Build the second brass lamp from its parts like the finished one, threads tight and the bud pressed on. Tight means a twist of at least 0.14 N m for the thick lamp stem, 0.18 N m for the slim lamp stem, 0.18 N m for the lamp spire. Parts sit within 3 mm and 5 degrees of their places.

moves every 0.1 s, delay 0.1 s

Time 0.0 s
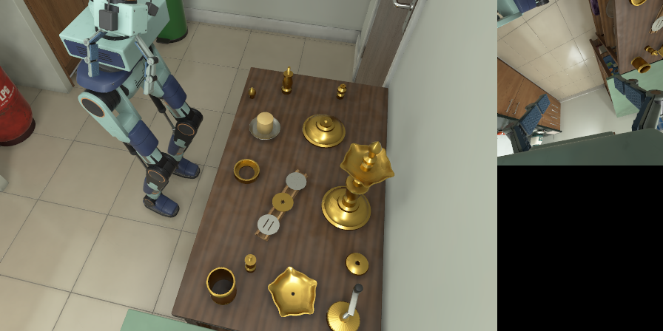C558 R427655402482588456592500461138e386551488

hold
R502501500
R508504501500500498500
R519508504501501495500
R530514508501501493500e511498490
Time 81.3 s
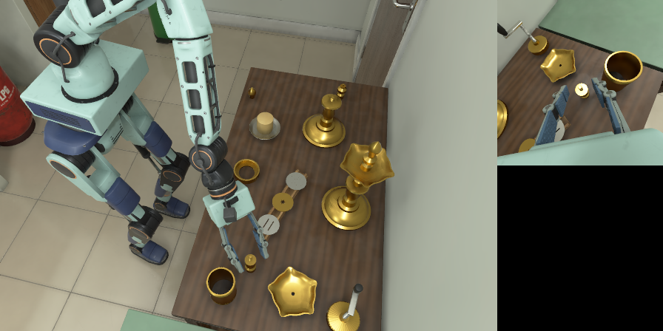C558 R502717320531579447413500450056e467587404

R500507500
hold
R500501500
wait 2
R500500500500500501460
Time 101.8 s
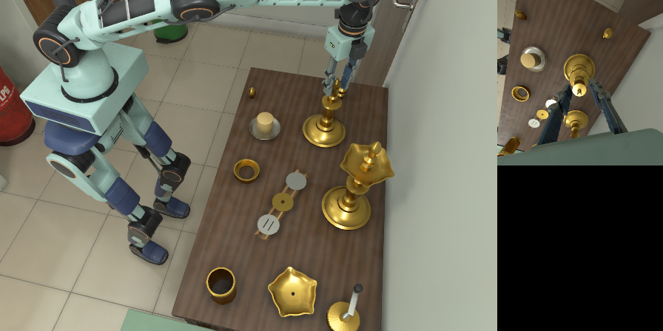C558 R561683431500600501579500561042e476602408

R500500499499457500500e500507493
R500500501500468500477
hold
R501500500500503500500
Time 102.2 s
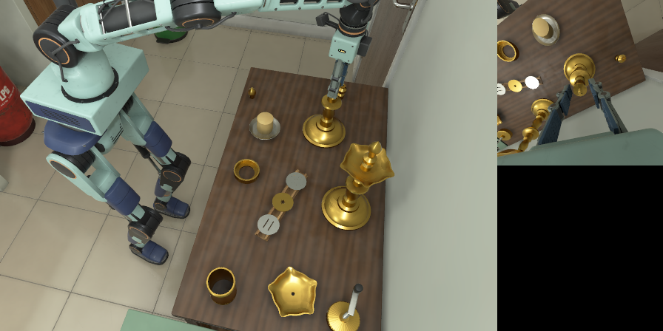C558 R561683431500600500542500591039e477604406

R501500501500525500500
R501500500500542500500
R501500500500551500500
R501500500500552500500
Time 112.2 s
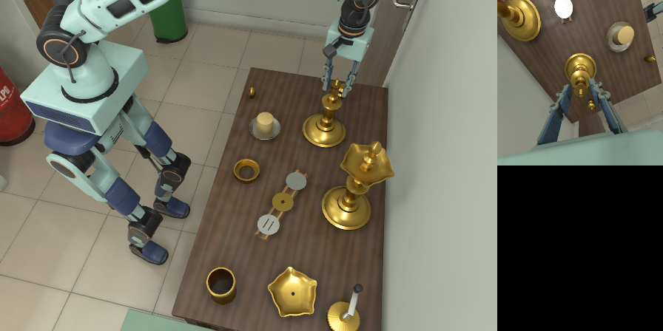C558 R561683431500600500408500539042e475596427

R500500500500465500500
R500500500500474500477
R500500500500489500500
R500500500500503500500
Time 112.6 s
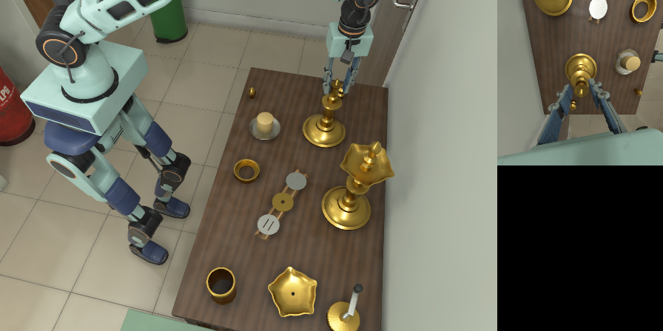C558 R561683431500600500400500493031e475597424

R500500500500516500500
R502500500501525500500
R502500501501529499500
R502500501500528499492
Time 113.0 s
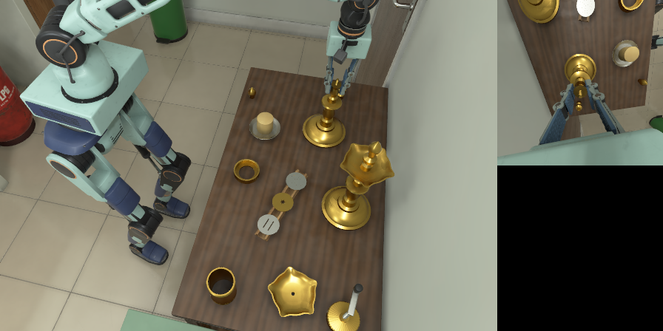C558 R561683430499600500402499519027e475596425

R502500502500518500500
hold
hold
hold
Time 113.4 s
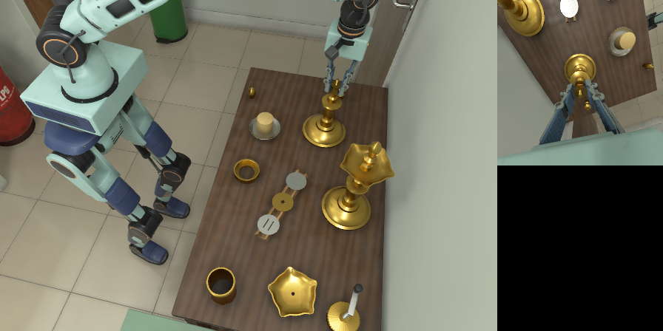C558 R561683430499600500407499537026e475596427

hold
R500500500500500500504
hold
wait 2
R501500500500500500531
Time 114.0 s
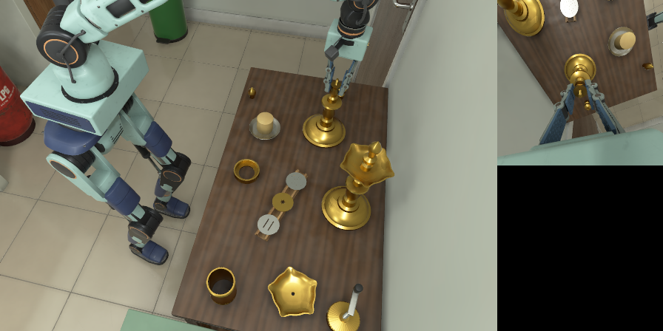C558 R561683430499600500407499537026e475596427

hold
hold
hold
hold
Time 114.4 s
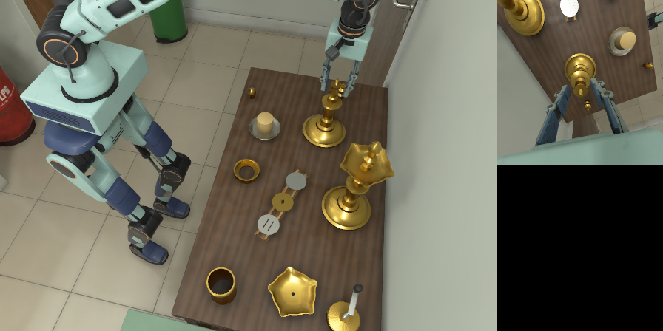C558 R561683430499600500407499537057e475596427

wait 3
R498497501500501500500
R496493501500502499500
R492489499500501499500
R488486496500499499540
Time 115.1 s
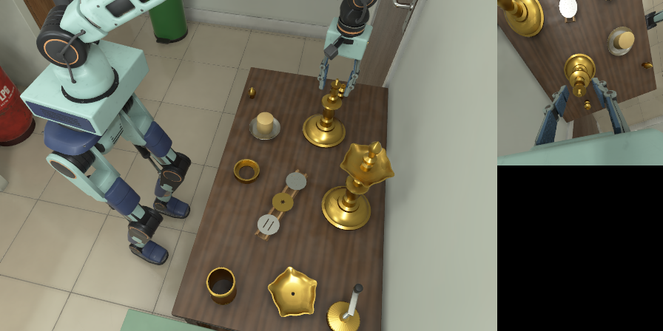C558 R560681431500600500408500539057e473592427

R483485489499496499540
R479486482498494498540
R477490474498492498540
R476494466497489497540
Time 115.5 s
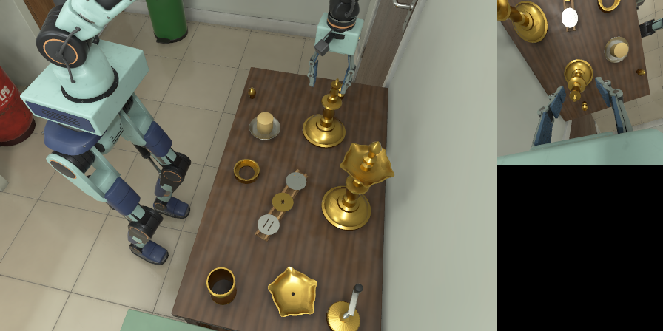C558 R553676426503600499406503534079e467583425

R476500458496487496540
R475502454495485496532
R475503453495485496500
R475504452494485496500
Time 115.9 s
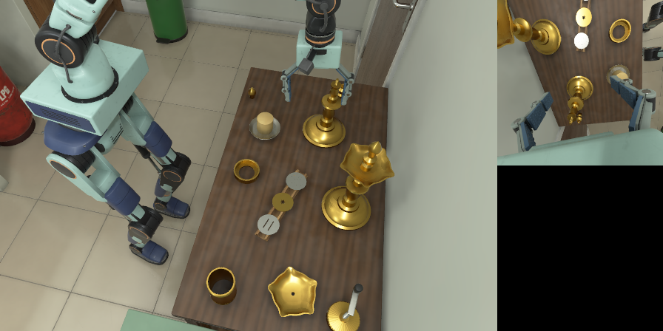C558 R542675408510599495402510514134e455572418

R474504452494485496500
R475504451494485496500
R477505451493485497500
R480509452493485497500
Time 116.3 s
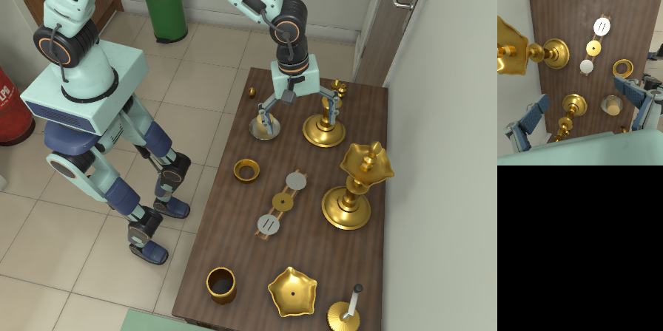C558 R532677386519598490402518490138e445565411

R486513452493485497500
R490516452492485497500
R494520453492486497500
R498523452492486497500e502513469
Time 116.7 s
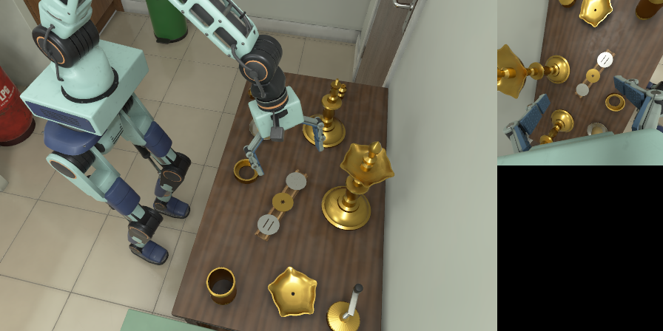C558 R525683365527595485408520465138e441564402

R500526451491486497500e503517466
R501526452491486497500
R502525453491486497500
R502526451490487497500
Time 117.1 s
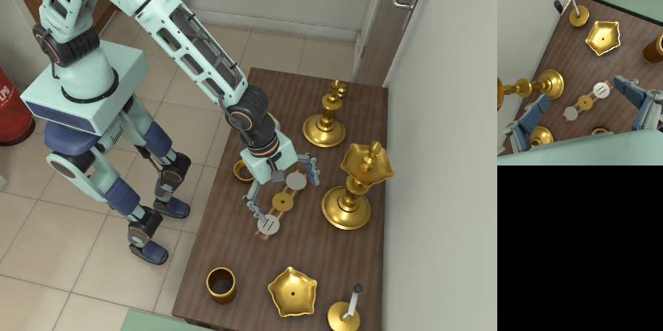C558 R526695341535591480421517441138e442574383

R502527451490487498500
R502526453490487498500
R501525453490487498500
R501523457490488498500
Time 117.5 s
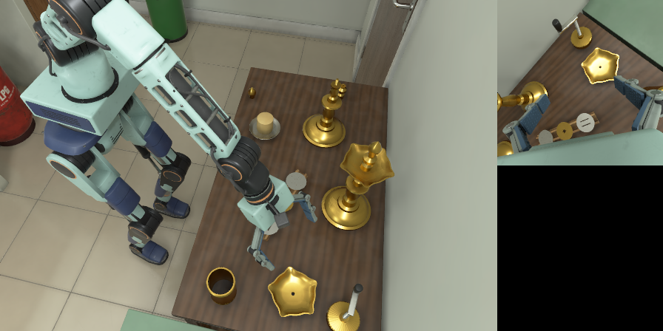C558 R527707320543587475436510424138e442587367

R501521462491490498500
R501517469493493498500
R500510479495495499500
R500506487496497499500
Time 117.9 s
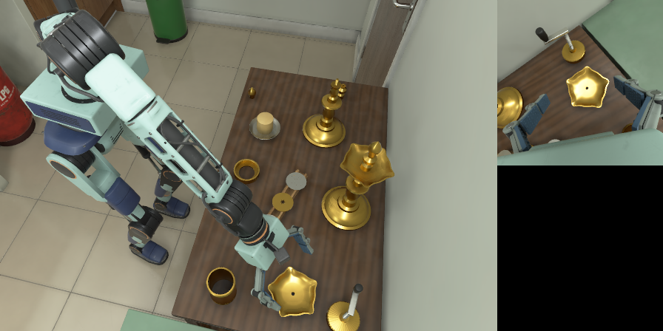C558 R528715306548583473447503415138e440596359

R501503494
R500501498499500500500
hold
hold
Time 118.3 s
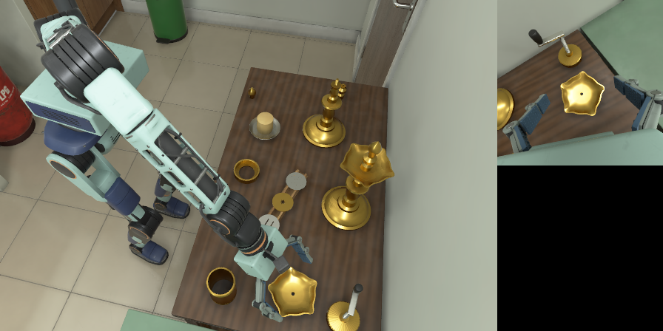C558 R528717302550582471450500414138e439599357

R501506500
R502512500500499500500
R502519500
R502523499
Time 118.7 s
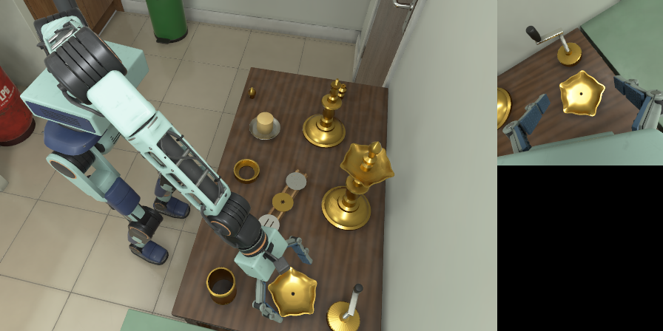C558 R528720302550582471450500413138e440602356

R502523500
R502518499
R501512499
R500507499
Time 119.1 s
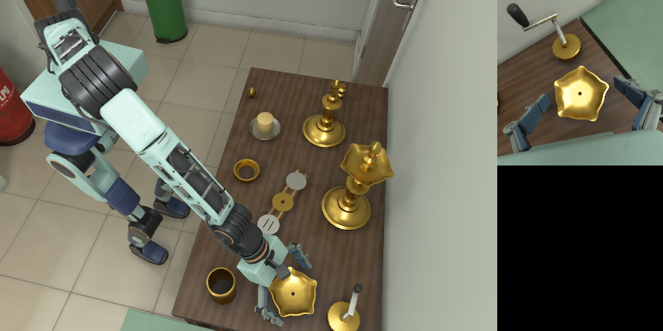C558 R529728302550582471450500413138e443608354

hold
R500501500
hold
hold
R500500500500500500460
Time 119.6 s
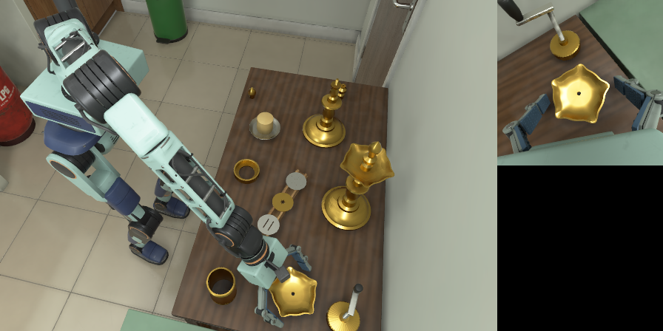C558 R529730302550582471450500413138e443609354

R500500500500499500460
R500500500500499500460
R500500500500500500460
R500500500500501500460
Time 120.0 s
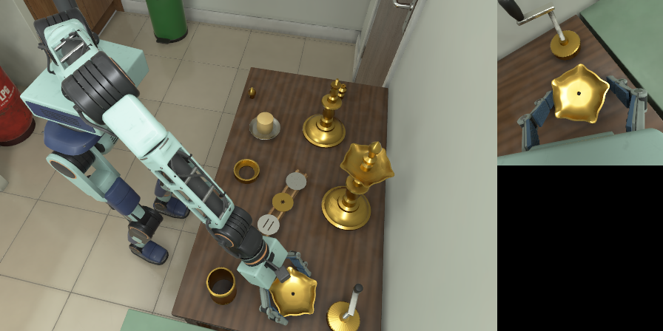C558 R529730302550582472451500413116e443609354

R500500500500500500490
R500500500500500500490
R500500500500500500490
hold
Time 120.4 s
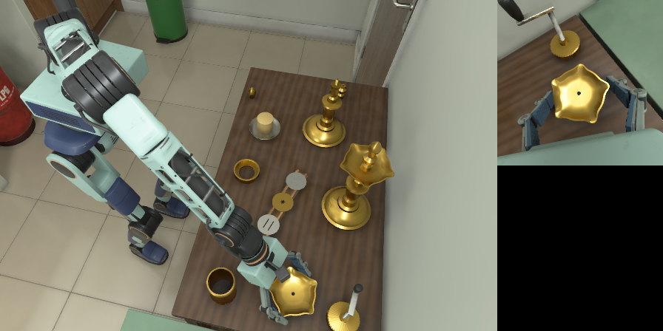C558 R529730302550582471451500413115e443609354

hold
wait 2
R500496500
R500491501
R501484504
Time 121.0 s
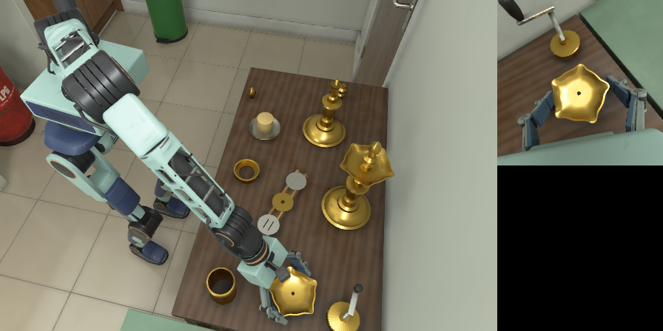C558 R529729302550582472451500413115e443608354

R500479509500499500500
R500473517500498500500
R500468524500497500500
R501467533501496501500
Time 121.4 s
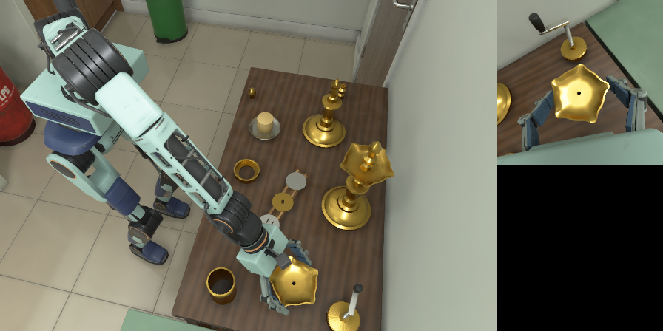C558 R529720307551582472452500412115e442601357

R501468539501495501500
R501468543501495501500
R501468545501494500500
R502469546500494500500
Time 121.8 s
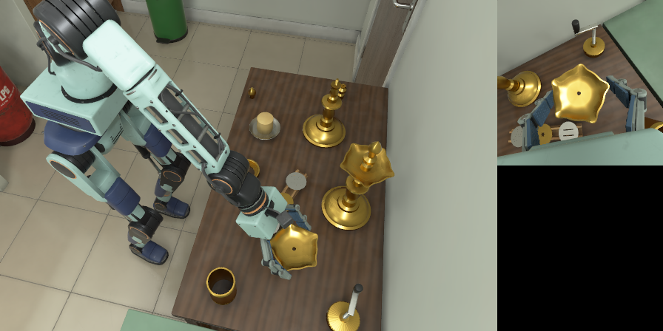C558 R529706324551582476459500409115e439586367

R501468546500494501500
R501467547501494501500
R501468546501495501500
R502469546501494500500
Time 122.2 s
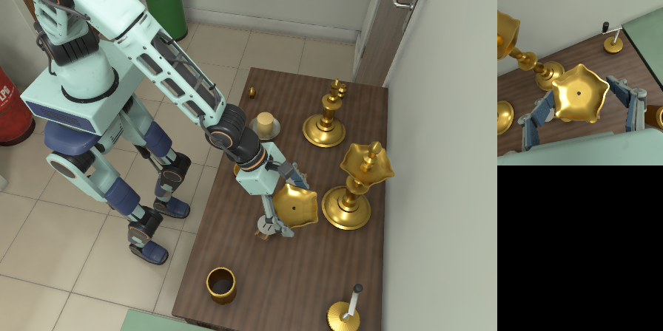C558 R528692344553583481466500406115e435573378

R502469547500494500500
R504471546500494500500
R508475547501494500500
R513481547501494500500
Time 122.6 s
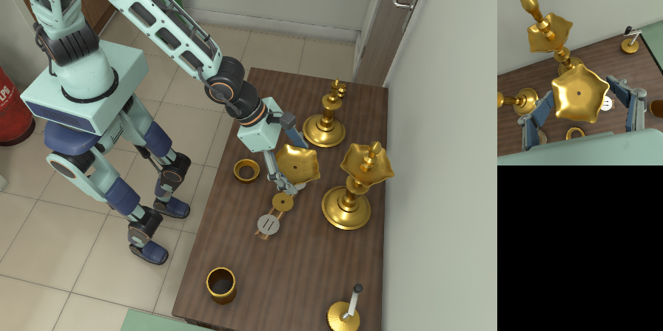C558 R529679364554583485475499403115e429563390

R517485546500495500500
R522489548500495500500e509498517
R526492549501494499500e513501514
R527494548501494499500e517502516
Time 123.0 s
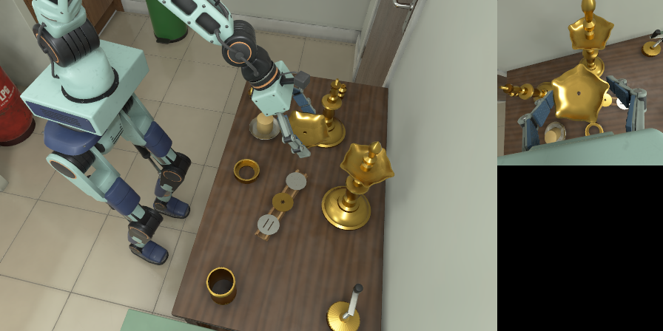C558 R537674385555583490482500402115e431560400

R526495547500494499500e517504516
R527495547500495499500
R527495547500495499500
R526494546500494499500
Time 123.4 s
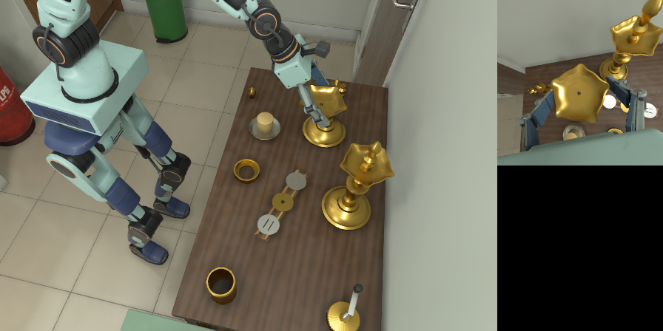C558 R549672406556583495491500400115e438561407

R524495542500495499500
R521495536501496499500
R516496529501497499500
R511497520500497499500
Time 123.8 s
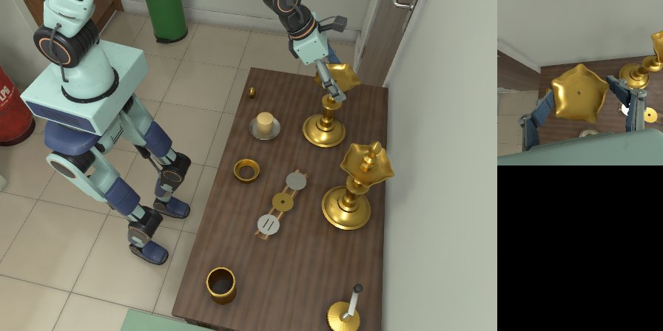C558 R560670425557582499498500400115e447565415

R507498512
R503498506
hold
hold
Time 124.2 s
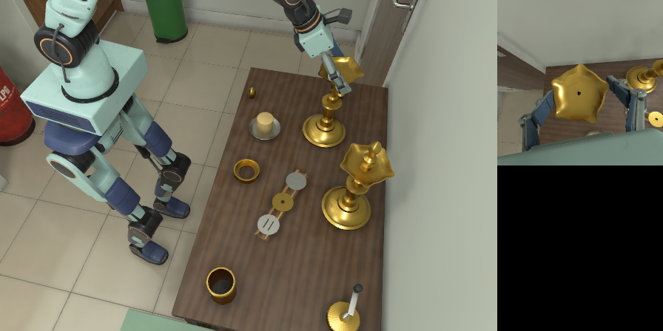C558 R562670429557582500500500400115e448566416

hold
R500499501
R499501501
R498503500
R498504500
